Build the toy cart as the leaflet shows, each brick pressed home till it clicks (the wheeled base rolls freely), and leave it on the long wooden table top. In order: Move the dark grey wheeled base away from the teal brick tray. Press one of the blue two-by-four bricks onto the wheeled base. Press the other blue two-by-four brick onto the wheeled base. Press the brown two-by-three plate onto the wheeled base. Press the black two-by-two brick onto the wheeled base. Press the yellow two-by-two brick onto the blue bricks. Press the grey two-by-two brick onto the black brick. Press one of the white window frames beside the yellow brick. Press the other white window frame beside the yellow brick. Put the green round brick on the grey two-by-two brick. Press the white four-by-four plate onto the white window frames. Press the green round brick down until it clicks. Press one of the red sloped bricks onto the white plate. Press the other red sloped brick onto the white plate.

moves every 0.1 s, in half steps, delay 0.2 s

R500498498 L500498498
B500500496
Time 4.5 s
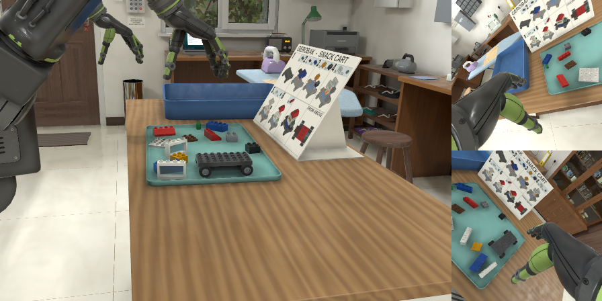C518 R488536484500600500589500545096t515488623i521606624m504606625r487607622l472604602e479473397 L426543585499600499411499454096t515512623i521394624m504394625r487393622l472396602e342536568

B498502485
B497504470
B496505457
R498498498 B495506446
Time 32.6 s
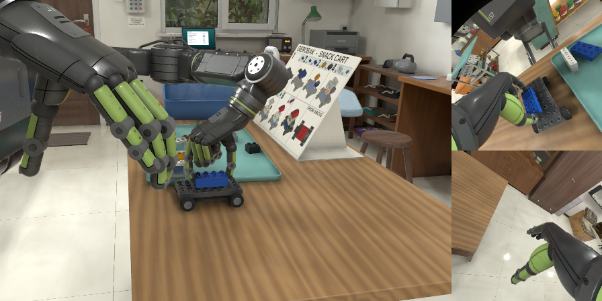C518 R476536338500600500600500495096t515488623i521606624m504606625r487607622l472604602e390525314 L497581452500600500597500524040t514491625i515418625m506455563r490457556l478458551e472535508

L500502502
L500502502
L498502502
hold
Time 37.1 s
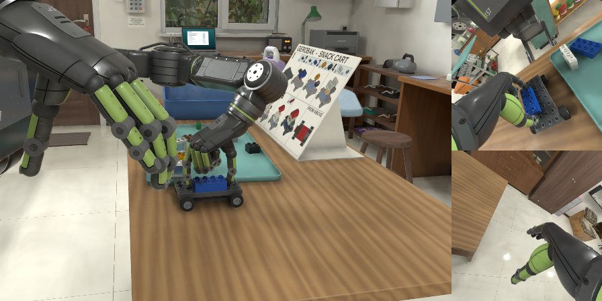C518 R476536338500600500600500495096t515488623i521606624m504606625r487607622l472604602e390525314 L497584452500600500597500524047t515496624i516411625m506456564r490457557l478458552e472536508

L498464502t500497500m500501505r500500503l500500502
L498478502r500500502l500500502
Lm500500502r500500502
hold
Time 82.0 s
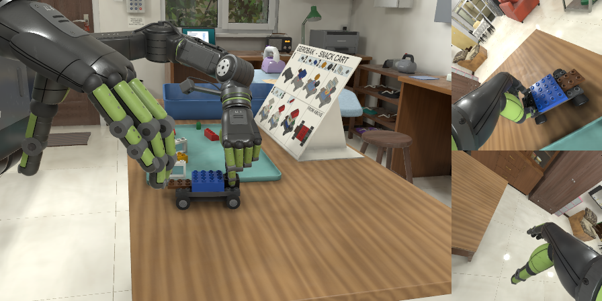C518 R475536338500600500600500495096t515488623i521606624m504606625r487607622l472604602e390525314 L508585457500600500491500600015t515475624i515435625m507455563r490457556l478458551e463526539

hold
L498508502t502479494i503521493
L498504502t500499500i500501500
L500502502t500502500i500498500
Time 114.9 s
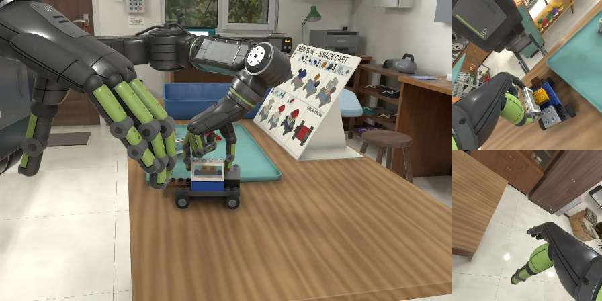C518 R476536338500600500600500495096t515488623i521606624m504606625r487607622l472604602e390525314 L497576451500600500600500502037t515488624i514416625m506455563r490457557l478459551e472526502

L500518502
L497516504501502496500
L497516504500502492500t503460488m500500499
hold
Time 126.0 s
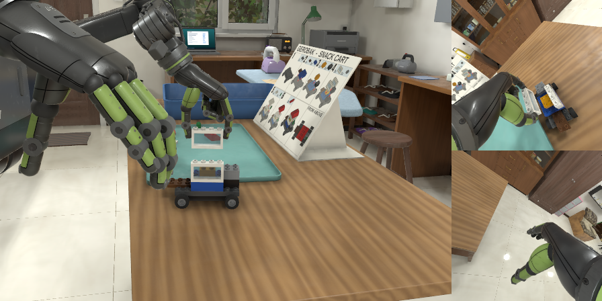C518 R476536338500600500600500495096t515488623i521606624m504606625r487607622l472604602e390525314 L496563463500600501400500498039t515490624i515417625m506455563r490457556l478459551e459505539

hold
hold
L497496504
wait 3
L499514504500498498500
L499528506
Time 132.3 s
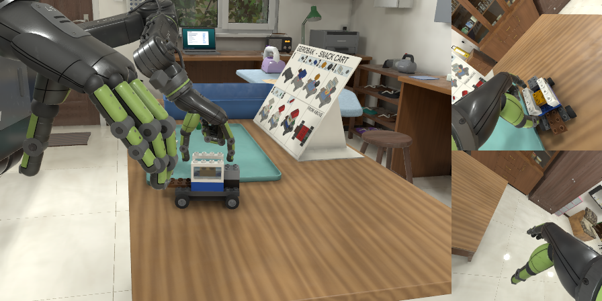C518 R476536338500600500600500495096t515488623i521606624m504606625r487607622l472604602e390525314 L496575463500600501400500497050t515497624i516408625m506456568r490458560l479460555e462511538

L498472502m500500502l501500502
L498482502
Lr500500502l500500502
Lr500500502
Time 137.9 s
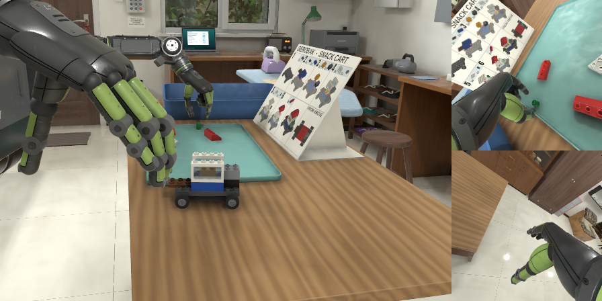C518 R475536338500600500600500495096t515488623i521606624m504606625r487607622l472604602e390525314 L484585590500600500409500541020t515478625i515428626m506456574r490460566l479460559e392534582

L500518500t500496500i500506500
L500510498t500495500i500506500
L500506498t500495500i500506500
Lt500495500i501507500
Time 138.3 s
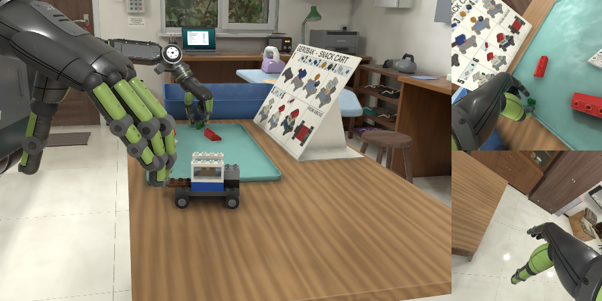C518 R475536338500600500600500495096t515488623i521606624m504606625r487607622l472604602e390525314 L484590590500600500409500541012t515473625i515435626m506456574r490460566l479460559e392534582

Lt500495500i501507500
Lt500495500i501507500
Lt500495499i500506498r500500499
Lt501491497i502510496m500500497r500500497l500500498
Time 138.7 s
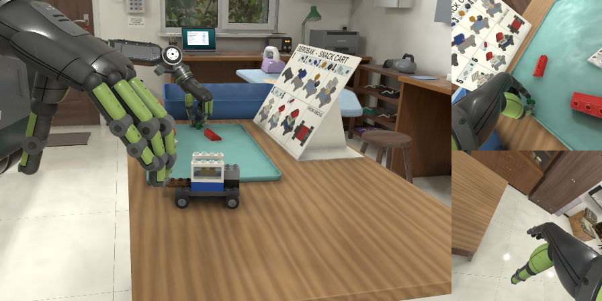C518 R475536338500600500600500495096t515488623i521606624m504606625r487607622l472604602e390525314 L484591590500600500409500541005t515469625i516441627m506456574r490460566l479460559e392534582

Lt501486495i502513494
L500496500m500500497r500500497l500500497
L500478498t501485495i502514495m500500497r500500497
L504458491500498500500m500500497r500500497l501499498
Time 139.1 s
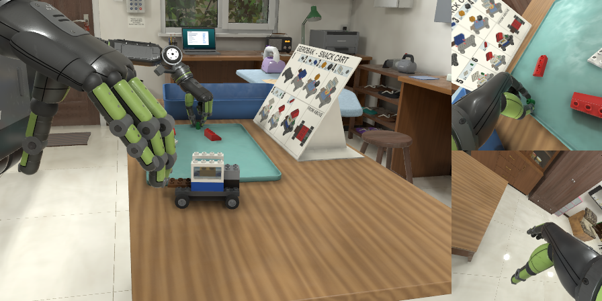C518 R475536338500600500600500495096t515488623i521606624m504606625r487607622l472604602e390525314 L484591590500600500409500541003t515468625i516443626m506456572r490460564l479460557e392534582

L514450460500494500500m500500497r500500497l501499498
L526452428500492500500
L533458400500490500500t502486496m500500497r500499497l500500498
L538462387500488500500
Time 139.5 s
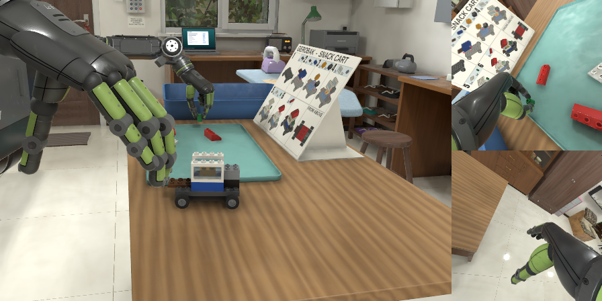C518 R475536338500600500600500495096t515488623i521606624m504606625r487607622l472604602e390525314 L486582584500600500407500538003t515467624i516442626m506456568r490460560l479459554e391534582

L539470383498488500500m500500497r500499498l500500498
L539474383498488502500
L537476379498488502500m500500497r499499498l500499499
L533478380498488500500
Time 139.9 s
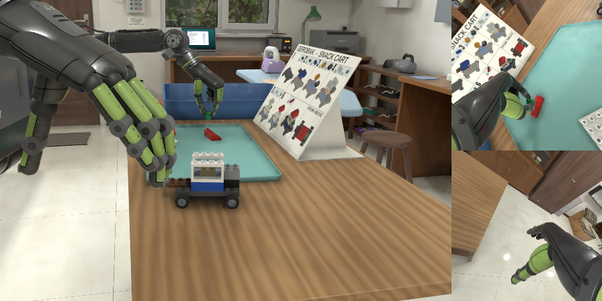C518 R475536338500600500600500495096t515488623i521606624m504606625r487607622l472604602e390525314 L494575560500600500404500530003t515467624i516442626m506456565r490459558l479459552e396532582

Re500500502 L531478380498488500500e572468485
L529476379498488500500m500499499r500498499l500499499e579456478
L527474381500488500500e587458470
L521478380500488500500e591462460
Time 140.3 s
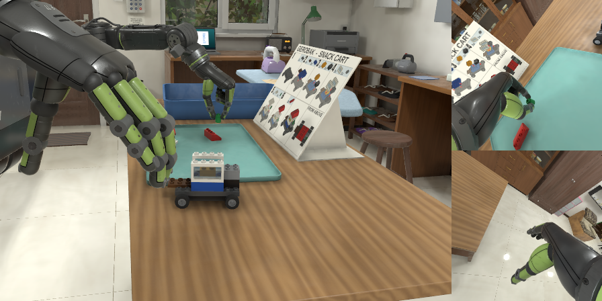C518 R475536338500600500600500495096t515488623i521606624m504606625r487607622l472604602e390525314 L502570533500600500402500521003t515467624i516442626m506456563r490458556l478459551e411526580

L520478375498488500500e593458451
L519476377498486500500
L515476379500486500500
L513478380500488500500
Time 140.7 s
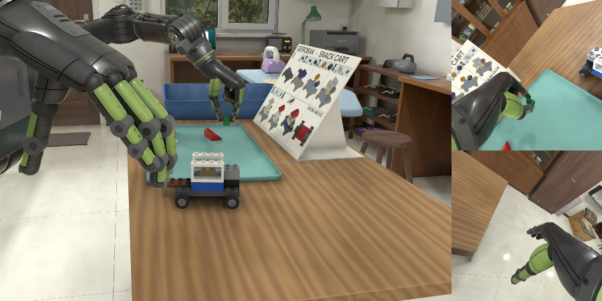C518 R476536338500600500600500495096t515488623i521606624m504606625r487607622l472604602e390525314 L507565503500600500401500510004t515467624i516442626m506455562r490457556l478458551e437514567

L510484384498488500500e578464411
L510492386498490500500e571468404
L507500401500490500500e558478411
L505508411500492500500
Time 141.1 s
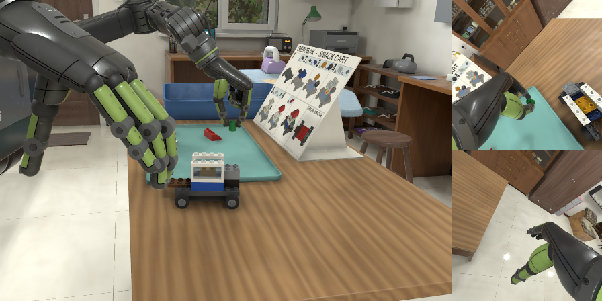C518 R476536338500600500600500495096t515488623i521606624m504606625r487607622l472604602e390525314 L510562479500600500400500502004t515467624i516442626m506455562r490457556l478458551e451508553

L503512429498496500500
L500514445
L499512461
L499510473
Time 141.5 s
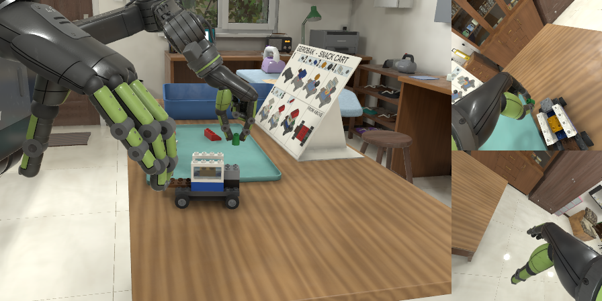C518 R476536337500600500600500495096t515488623i521606624m504606625r487607622l472604602e390525314 L511564461500600500400500497004t515467624i516442626m506455562r490457556l478458551e461506535

L498504487
hold
hold
hold
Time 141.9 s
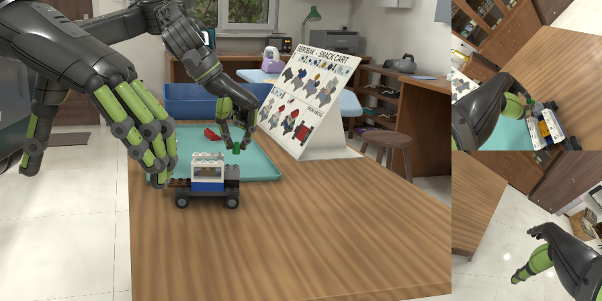C518 R476536338500600500600500495096t515488623i521606624m504606625r487607622l472604602e390525314 L511566455500600500400500497004t515467624i516442626m506455562r490457556l478458551e464507529

hold
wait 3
L497498506
hold
hold
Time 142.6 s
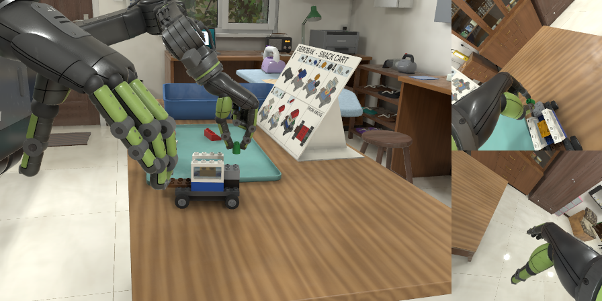C518 R476536338500600500600500495096t515488623i521606624m504606625r487607622l472604602e390525314 L511566455500600500400500498004t515467624i516442626m506455562r490457556l478458551e464507529

L498498502
hold
L498504502
L498516500502500500500
L500526500e507506487
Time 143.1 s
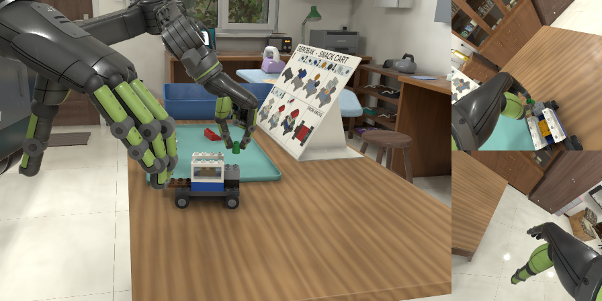C518 R476536338500600500600500495096t515488623i521606624m504606625r487607622l472604602e390525314 L511566456500600500400500498004t515467624i516442626m506455562r490457556l478458551e464507530

L500524500
L498516502
L497508504
hold
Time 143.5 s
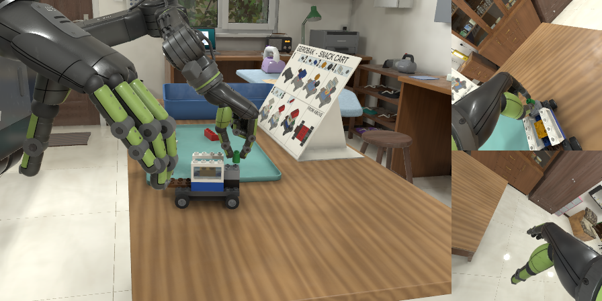C518 R476536338500600500600500495096t515488623i521606624m504606625r487607622l472604602e390525314 L511571455500600501400500498004t515467624i516442626m506455562r490457556l478458551e465508528

L498498502
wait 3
L498500502
L498504500
L498506500
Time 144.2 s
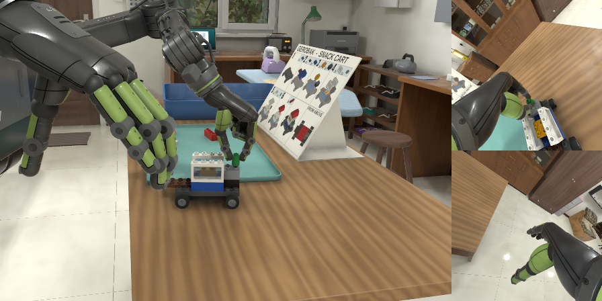C518 R476536338500600500600500495096t515488623i521606624m504606625r487607622l472604602e390525314 L511572455500600501400500498004t515467624i516442626m506455562r490457556l478458551e465509528

hold
L500502502
hold
L498500502
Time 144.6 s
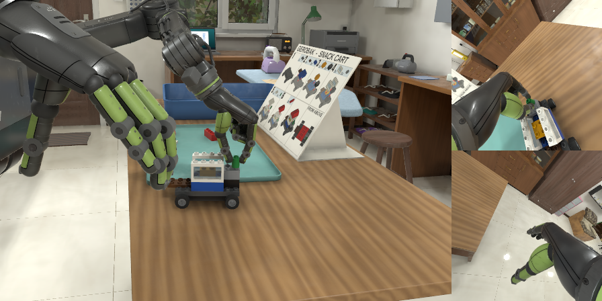C518 R476536338500600500600500495096t515488623i521606624m504606625r487607622l472604602e390525314 L511573455500600501400500498004t515467624i516442626m506455562r490457556l478458551e466510528

hold
hold
hold
hold
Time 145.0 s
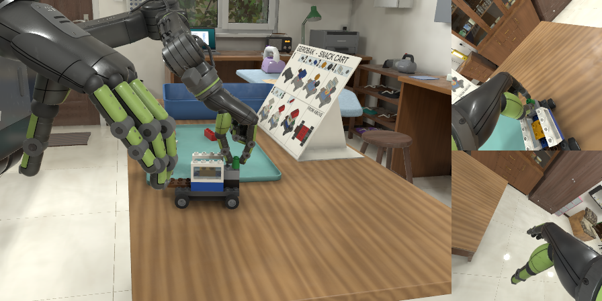C518 R476536338500600500600500495096t515488623i521606624m504606625r487607622l472604602e390525314 L511573455500600501400500498004t515467624i516442626m506455562r490457556l478458551e466510528

L497502504t504480493i504520492
L497506504t504479493i504521492
L498508502i502521491
L498508500i498522490
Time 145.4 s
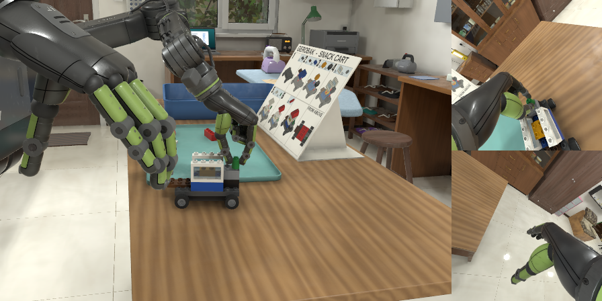C518 R476536338500600500600500495096t515488623i521606624m504606625r487607622l472604602e390525314 L511574455500600501400500497003t515467624i520443626m506455562r490457556l478458551e466510528

L498506500t507481493i493521490
Lt503492497i496507497
Lt506490496i500511495
Lt506489496
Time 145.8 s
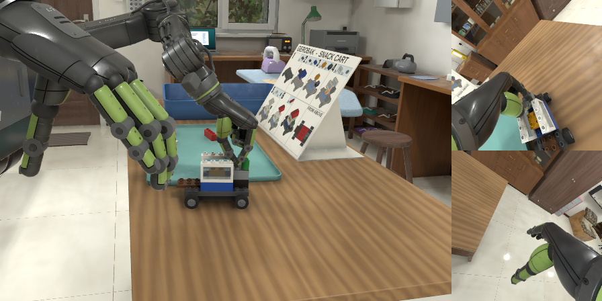C518 R476536338500600500600500495096t515488623i521606624m504606625r487607622l472604602e390525314 L511575455500600501400500498000t511456621i519454622m506455562r490457556l478458551e466511528

Li501512494
Lt507489496
Li502511495
Lt508495499i501504498m500500502r500501502l501501502
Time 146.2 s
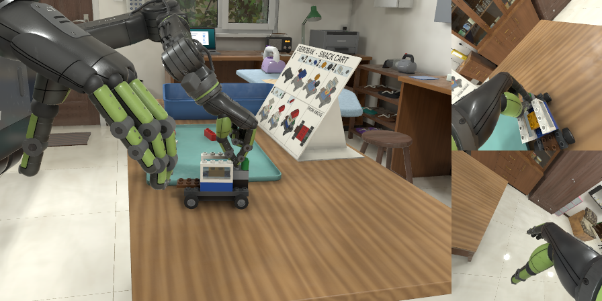C518 R476536338500600500600500495096t515488623i521606624m504606625r487607622l472604602e390525314 L511575455500600501400500498000t508456621i518455622m506455562r490457556l478458551e466511528

Lt506506502i499490502m500501507r500502506
Lt506514503i498481503m500501508r500501506l501503506
Lt505514502i498481503r500502508l501502507
L499498504502498500500i498484502m500500503r500501505
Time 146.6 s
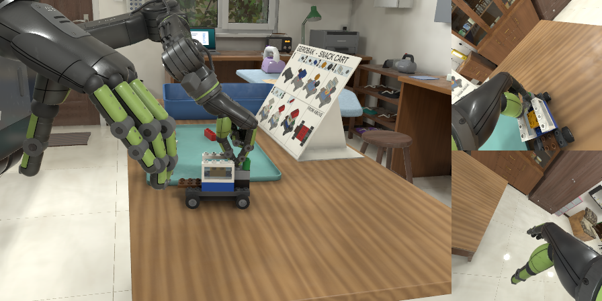C518 R476536338500600500600500495096t515488623i521606624m504606625r487607622l472604602e390525314 L511575455500600501400500498000t510459622i518450623m506456567r490459559l479459553e466511528

Li498490501m500500502r500501503l500500503
L498500502500500500500i498494500m500500502r500500501
Lt501500501i499500500m500500502
Li500504500
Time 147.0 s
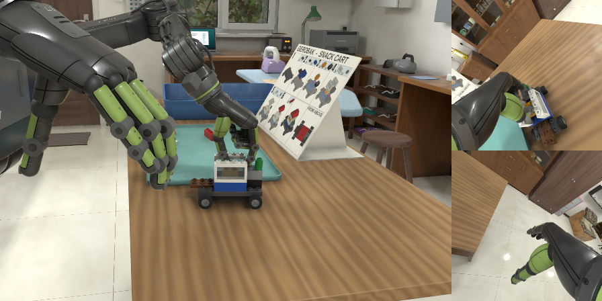C518 R476536338500600500600500495096t515488623i521606624m504606625r487607622l472604602e390525314 L511575455500600501400500497014t514472624i515430626m506456572r490460566l479461559e466511528

L498494502m500500501
L498480502m500500501
L500464502
L500458502i500501500
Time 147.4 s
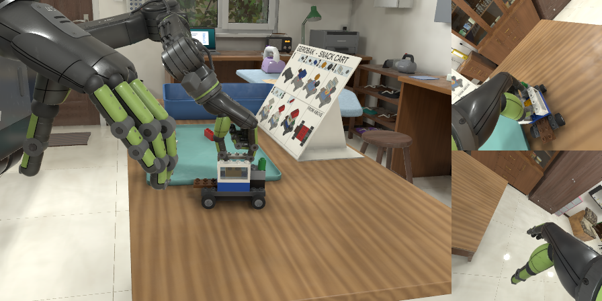C518 R476536338500600500600500495096t515488623i521606624m504606625r487607622l472604602e390525314 L511575455500600501400500497012t514471624i515433626m507456573r490460566l479461559e466511528

L498462502
L497476504
hold
hold
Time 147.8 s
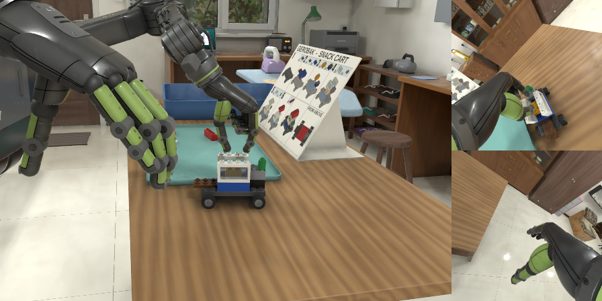C518 R476536338500600500600500495096t515488623i521606624m504606625r487607622l472604602e390525314 L511567455500600501400500497011t515471625i515434626m507456574r490460566l479461559e465508528

Lt500499500
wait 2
L508500501t500495500i501506500e501496492
L518500503t500495500
L520500504t500495500i501507500
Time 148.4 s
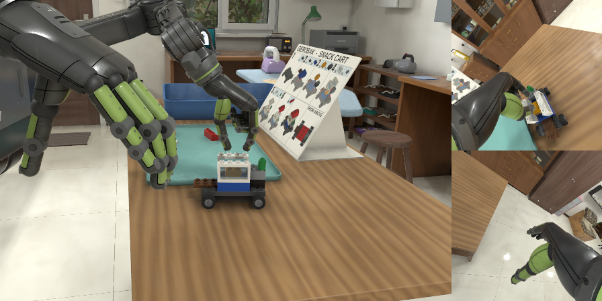C518 R476536338500600500600500495096t515488623i521606624m504606625r487607622l472604602e390525314 L511567455500600501400500497010t515470625i515434626m507456574r490460566l479461559e465507528

L520500504498498500500t500499500i500502500
L520500504t501492497i501510497m500500499r500500499l500500499
L520500504t500497500i500502500m500500501r500500501l500500501
L520502502t500494498i501507498m500501500r500500499l500500499
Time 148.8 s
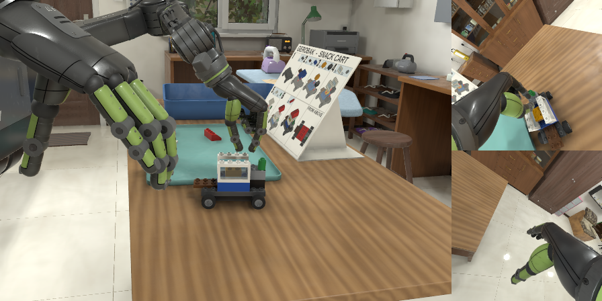C518 R476536338500600500600500495096t515488623i521606624m504606625r487607622l472604602e390525314 L516567456500600501400500496002t515465625i516441626m507456574r490460566l479461559e465508527

L520500502t501490497i502511496m500500497r500500497l500500498
L518500503t500501501i500498500m499500500r500500501l501500500
L518502503m500500501r500500501l500500501
L514506503m500500502r500500502
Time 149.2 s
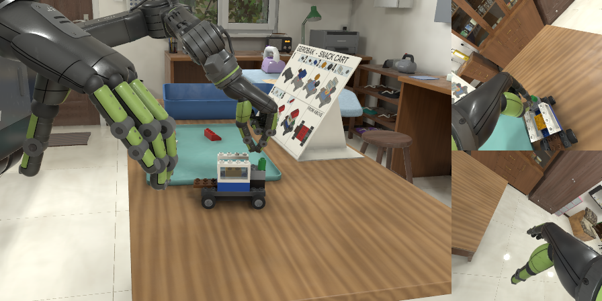C518 R476536338500600500600500495096t515488623i521606624m504606625r487607622l472604602e390525314 L521568456500600501400500496000t515459623i517448624m507456572r490460564l478461558e466509526

L507510503
L502512502t500501500
L500510502
hold
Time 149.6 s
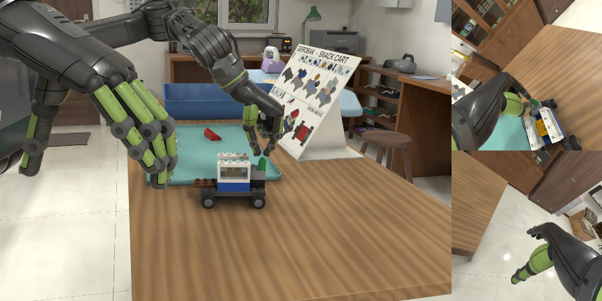C518 R476536338500600500600500495096t515488623i521606624m504606625r487607622l472604602e390525314 L524570456500600501400500496000t515462625i516444625m506456574r490460566l478461559e467511525

L498500502
L498500502
L498502502
hold
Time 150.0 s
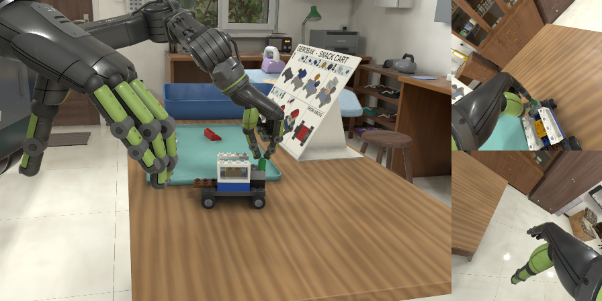C518 R476536338500600500600500495096t515488623i521606624m504606625r487607622l472604602e390525314 L524571456500600501400500496000t515463624i516444625m506456574r490460566l478461559e467512525

L497502504
hold
hold
L500502502
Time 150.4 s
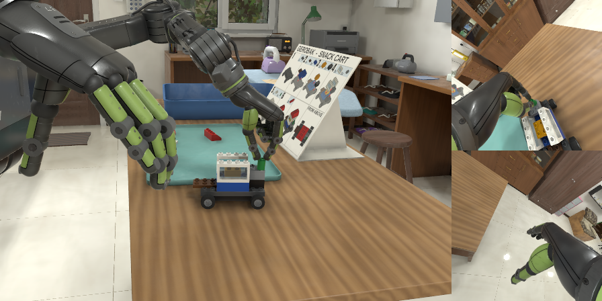C518 R476536338500600500600500495096t515488623i521606624m504606625r487607622l472604602e390525314 L523572456500600500400500496000t515463625i516444625m506456574r490460566l478461559e467512525

Lt500499500
hold
hold
Li499500501
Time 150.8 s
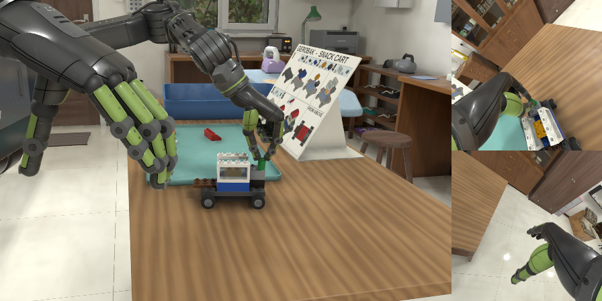C518 R476536338500600500600500495096t515488623i521606624m504606625r487607622l472604602e390525314 L524572456500600500400500496000t515463625i516443625m506456574r490460566l478461559e467512525

hold
L498498502
L498496502i500502499
L498490502t500499499e498490498
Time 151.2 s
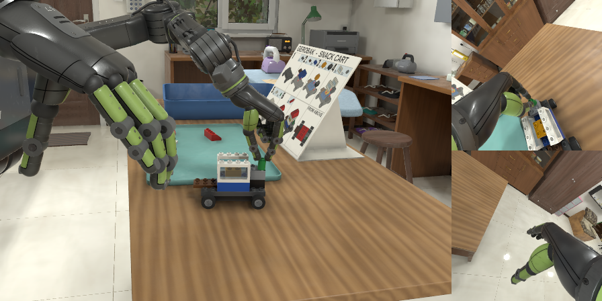C518 R476536338500600500600500495096t515488623i521606624m504606625r487607622l472604602e390525314 L524572456500600500400500496000t515463625i516442627m506456574r490460566l478461559e467512525

L498484502i500502499e496486497
L498478502
L498476502t500501501i500499500
L500478502t500501501
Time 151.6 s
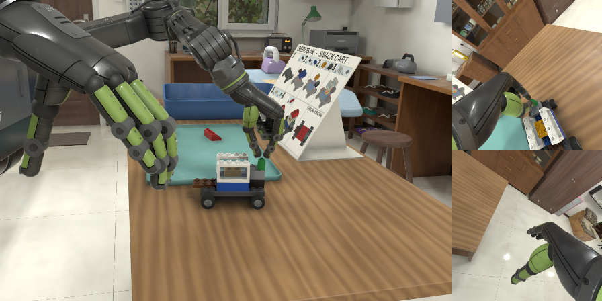C518 R476536338500600500600500495096t515488623i521606624m504606625r487607622l472604602e390525314 L524570456500600501400500496000t515462624i516444626m506456574r490460566l478461559e467510525

hold
hold
hold
hold
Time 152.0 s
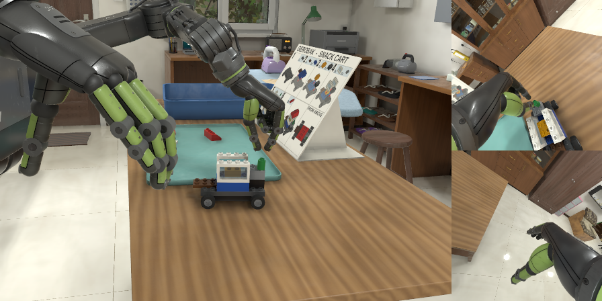C518 R476536338500600500600500495096t515488623i521606624m504606625r487607622l472604602e390525314 L524567456500600501400500496000t515463625i516443626m506456574r490460566l478461559e466509525

hold
Lt500501500i500498501
Lt500512502i499486503
Lt499529502i498468502
Lt500541500i499459498
Lt500538496i500466495
hold
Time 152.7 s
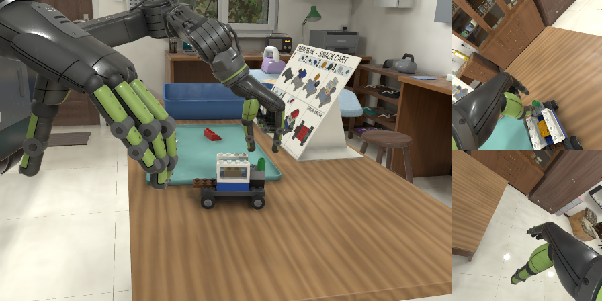C518 R476536338500600500600500495096t515488623i521606624m504606625r487607622l472604602e390525314 L524567456500600501400500496028t514481627i514420629m506456574r490460566l478461559e466509525

hold
Lt500503499
hold
L489494516500508500500t500485501i500511501
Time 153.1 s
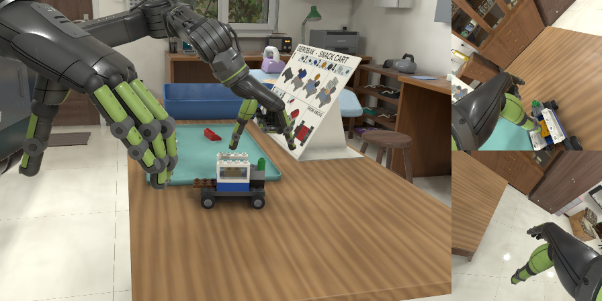C518 R476536338500600500600500495096t515488623i521606624m504606625r487607622l472604602e390525314 L524567456500600501400500496071t515512623i515394624m506456574r490460566l478461559e466509525

L472486538500522500500t500483500i500511502
L455480565498538500500t500485497i500513500
L440478588498552500500t500490491i500513490e436504620
L430484601500562500500t501489484i500512487
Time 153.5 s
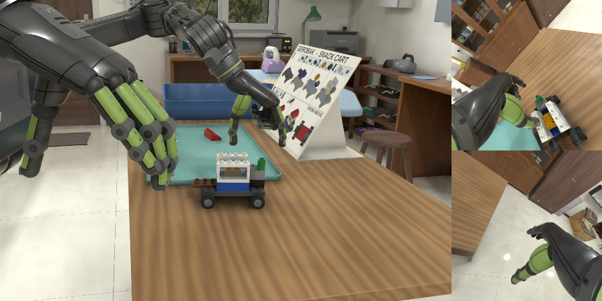C518 R476536337500600500600500495096t515488623i521606624m504606625r487607622l472604602e390525314 L520565461500600501400500508052t515497624i515405625m506456574r490460566l478461559e464509531

L427496606500566500500t501490486i501511484
L426510608500568500500t501489491i502510491
L427520606500568500500t501490497i502510496
L427526606500568502500t501489499i501509499
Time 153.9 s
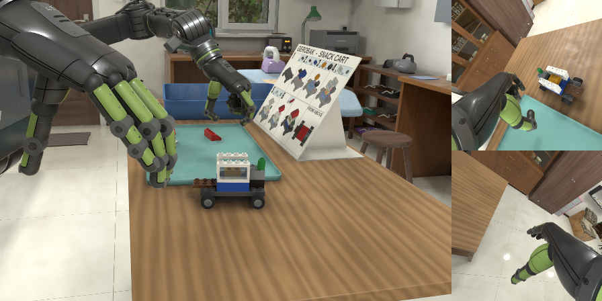C518 R476536338500600500600500495096t515488623i521606624m504606625r487607622l472604602e390525314 L505563483501600500414500552030t516484608i516422610m506456574r490460566l478461559e447513558

L427530606502566502500
L427530606502566500500t500497500
L429530607500568502500t500502499i501505498m500500499r500500499l501500499
L429530605500568502500t500502500i500503500m499500500r499500500l501500500
